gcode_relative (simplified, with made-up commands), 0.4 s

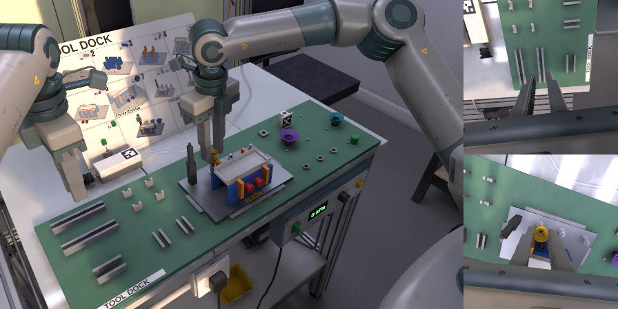R 591 48 950, 0 0 -100, 19 -98 0, 29. L 584 345 1015, 0 0 -100, -100 -8 0, 22. Base. Camera 60 400 1485, 60 -46 -65, -60 -80 2

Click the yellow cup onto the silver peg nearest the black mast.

T1 G91 G1 X-0.3 Y-0.5 Z-8.8 A0.0 B0.0 C0.0 S16.9
